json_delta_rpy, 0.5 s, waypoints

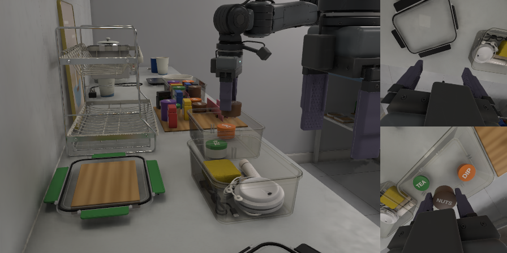R 391 -76 122, 0 0 -100, -50 -87 0, 53. L 419 409 197, 0 0 -100, 0 -100 0, 94. Base. Camera 674 758 324, -20 -93 -29, -98 21 0

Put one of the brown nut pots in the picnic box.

{"right": {"position": {"x": -15.1, "y": 54.0, "z": -0.3}, "rotation": {"roll": 0.3, "pitch": 0.4, "yaw": -15.9}, "grip": 0.51}, "left": {"position": {"x": 0.0, "y": 0.1, "z": 0.1}}}
